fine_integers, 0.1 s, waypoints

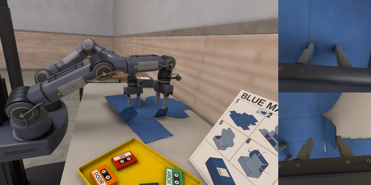R 669 -194 82, 0 4 -100, 17 -98 -4, 55. L 568 -50 17, 5 -27 -96, -98 -18 0, 50. Base. Camera 303 -879 397, 31 89 -32, 95 -31 6
66931,-19440,8163,-30871,-2691,-19,5534,56755,-4976,1681,22625,-18953,3154,4996,0,0,0

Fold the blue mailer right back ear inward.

66059,-14551,8112,-30642,-2750,78,5475,56489,-4903,-277,22705,-18948,3001,5017,22,11,6
